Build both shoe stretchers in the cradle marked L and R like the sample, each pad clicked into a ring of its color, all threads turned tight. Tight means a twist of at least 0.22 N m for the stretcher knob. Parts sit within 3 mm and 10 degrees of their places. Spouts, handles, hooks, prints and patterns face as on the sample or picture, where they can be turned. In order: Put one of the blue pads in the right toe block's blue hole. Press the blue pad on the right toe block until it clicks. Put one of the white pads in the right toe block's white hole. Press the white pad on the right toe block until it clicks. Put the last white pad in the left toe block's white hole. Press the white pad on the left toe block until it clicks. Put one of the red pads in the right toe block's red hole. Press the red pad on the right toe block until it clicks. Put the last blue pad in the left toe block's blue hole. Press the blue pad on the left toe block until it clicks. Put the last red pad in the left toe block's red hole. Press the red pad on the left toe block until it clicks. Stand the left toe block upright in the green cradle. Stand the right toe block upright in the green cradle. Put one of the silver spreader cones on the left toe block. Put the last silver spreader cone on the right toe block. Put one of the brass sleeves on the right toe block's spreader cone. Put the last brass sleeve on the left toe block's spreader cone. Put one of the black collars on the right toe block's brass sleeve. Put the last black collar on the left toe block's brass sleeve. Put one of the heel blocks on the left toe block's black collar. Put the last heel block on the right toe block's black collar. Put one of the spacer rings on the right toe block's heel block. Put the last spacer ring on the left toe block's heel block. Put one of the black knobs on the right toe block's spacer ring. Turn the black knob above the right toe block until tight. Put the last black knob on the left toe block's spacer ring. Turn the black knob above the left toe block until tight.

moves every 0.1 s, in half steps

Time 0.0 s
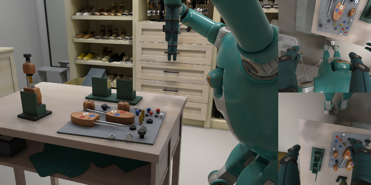C518 R540549548500600500490500401126t500425646i512574647m488574647e560504618 L530518473500600501511499599126t500575645i512426647m488426647e547480403

hold
R500492500e496504499 L502492501e487508501
R502472501501500502500e491504495 L504472499499500502500e472512503
R502454499501500504500e493494494 L506454500501500504500e469504508
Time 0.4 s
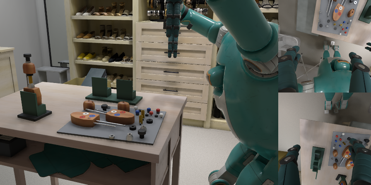C518 R540544548498600501490501401126t500425646i512574647m488574647e559504618 L531514473498600501511499599126t500575645i512426647m488426647e544481403

R502446499e500482492 L506446500e478494511
R502450499e503482490 L502450499e481494516
R500460500e507486489 L498460499e485498519
R496474501e515488492 L493476502e496496515
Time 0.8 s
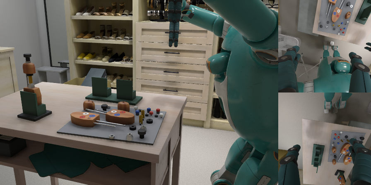C518 R541533548498600501489500401126t500425646i512574647m488574647e560500615 L531503473497600501511499599126t500575645i512426647m488426647e540480406

R494498500499500496500e508506494 L489500501499500496500e495508511
R496512501e497518495 L489512501
L494510500
hold
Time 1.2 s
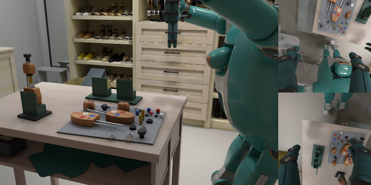C518 R540535548501600500489500401126t500425646i512574647m488574647e561502615 L529505473500600501511499599126t500575645i512426647m488426647e539481408

hold
R501502502500502500500t500502500i500498500m500498500 L504500486500496500500
R496510505500506500500t500511500i500489500m500489500e510492509 L502504471500490500500e520494472
R491524510500512500500t500512500i500488500m500488500e521486516 L502508449500482500500e541486447
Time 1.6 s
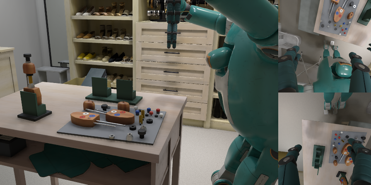C518 R539536549500600500486500401118t500432646i512567647m488567647e562501615 L530505469500600501505499600126t500575645i512426647m488426647e541481405

R489532516500516500500t500510499i500489499m500489499e524486519 L505512429500474500500e561482430
R486542521500522500500t500507499i500490499m500490499e525494521 L507514415500468500500e573486423
R483550524500526500500t500506500i500489500m500489500e521508520 L506516410500466500500e570502428
R480552528500526500500t500506500i500488500m500488500 L504514408500466500500e566512433
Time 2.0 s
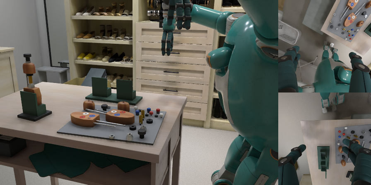C518 R536546554501600500469501405094t500442646i512553647m488553647e567501620 L531508450499600501481499598126t500575645i512426647m488426647e556479388

R480556528500526500500t500506500i500487500m500487500 L504518408498468499500
R481554526500526500500t500507500i500488500m500488500 L504518408498468499500
R481550526499526502500t500508500i500488500m500488500 L506514410498466499500
R482552526499526502500t500509500i500488500m500488500 L506516408498466499500
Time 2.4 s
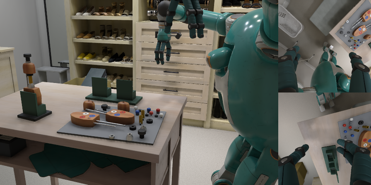C518 R532559560500600500451500413071t500450646i512539647m488539647e570506623 L532512430500600500457500590126t500575645i512426647m488426647e570484376

R482554526500526500500t500509500i500488500m500488500 L504516408500466500500
R481554524500528500500t500509500i500488500m500488500 L504516410500466500500
R481552524502526501500t500509500i500488500m500488500 L504518410498466499500
R484548521502522501500t500512500i500489500m500489500 L503518414498468501500
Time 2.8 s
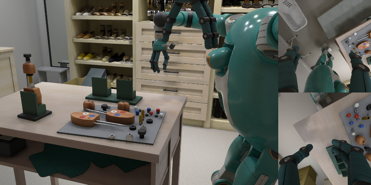C518 R528571566501600501435501424046t500461646i512525647m488525647e572512625 L532516409500600500435500576126t500575645i512426647m488426647e584488368

R488540515500520500500t500512500i500495500m500495500 L504516424498472501500
R492528512500514500500t500512500i500496500m500496500 L503512443498480499500
R495516509500508500500t500512500 L501508465500488500500
R497506503t500507498i500493498m500493498 L500502485500494500500
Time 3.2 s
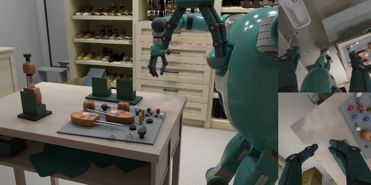C518 R527576568501600501428501431027t500476646i512520647m488520647e572515626 L533519398500600500425500566126t500575645i512426647m488426647e593490366

Rt500503500i500499500m500499500
Rt500506498i500496499m500496499 L500500500
Rt500515495i500491497m500491497
Rt500501500i500501500m500501500
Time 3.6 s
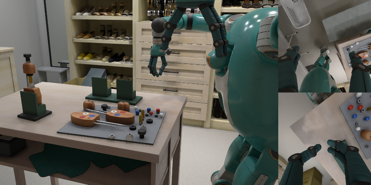C518 R527576568501600501428501431015t500483643i512515645m488515645e573515626 L533518398500600500425500566126t500575645i512426647m488426647e593490366

Rt500497502i500505501m500505501 B502504503
R500500500t500493503i500507502m500507502 B505511509
B508518516
B511524521
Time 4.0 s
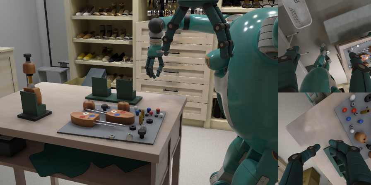C518 R521576560501600501430501428022t500480645i512519646m488519646e567515621 L533518390500600500423500563126t500575645i512426647m488426647e594490361

B513529525
B514531527
B514532528
B513531527
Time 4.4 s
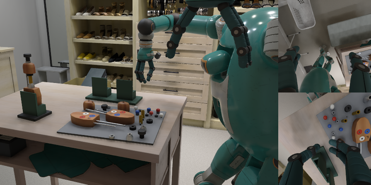C518 R509576538501600501437501423022t500480645i512519646m488519646e550515603 L535518370500600500418500557126t500575645i512426647m488426647e598490346

B513529525
B511525521
B508519516
B505511510
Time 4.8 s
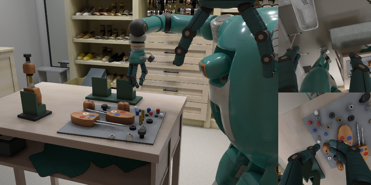C518 R501576521501600501441502419022t500480645i512519646m488519646e537515588 L537519355500600500414500552126t500575645i512426647m488426647e602490335

hold
hold
hold
hold
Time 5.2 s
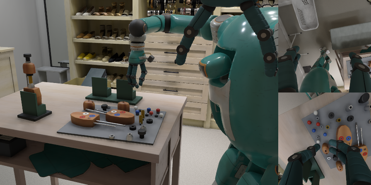C518 R501576522501600501442501419022t500480645i512519646m488519646e536515587 L538518356500600500414500551126t500575645i512426647m488426647e603490334

hold
hold
hold
hold
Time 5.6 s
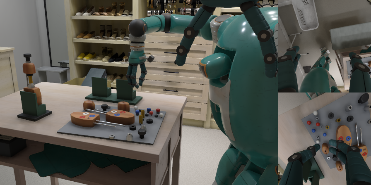C518 R501576522501600501442501419022t500480645i512519646m488519646e536515586 L538518355500600500414500551126t500575645i512426647m488426647e603490334

R500508500
R500520500
R500542500
R500558500
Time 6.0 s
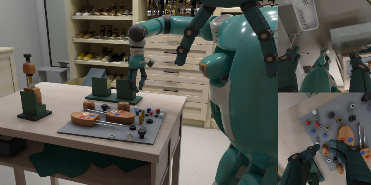C518 R501583522501600501442501419022t500480645i512519646m488519646e536517586 L538518355500600500414500551126t500575645i512426647m488426647e603490334

R501568498
R501570498
R500558500
R500540500
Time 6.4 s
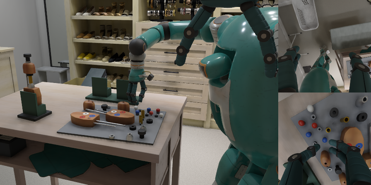C518 R502596521501600501442501419022t500480645i512519646m488519646e535524586 L538519355500600500414500551126t500575645i512426647m488426647e603490334

R500522500
R500512500
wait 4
R500500500
hold
hold
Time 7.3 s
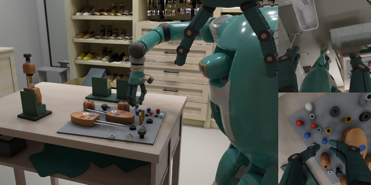C518 R502599521501600501442501419022t500480645i512519646m488519646e535526585 L538518355500600500414500551126t500575645i512426647m488426647e603490334

R502510501502500501500
R504522501
R502528501
R499530502
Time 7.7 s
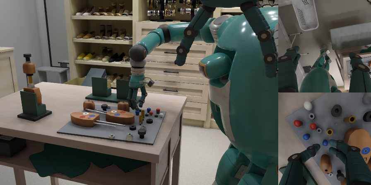C518 R502603522501600502442502419022t500480645i512519646m488519646e535528585 L538518355500600500414500551126t500575645i512426647m488426647e603490334

R499524502
R500516500
hold
R500504500
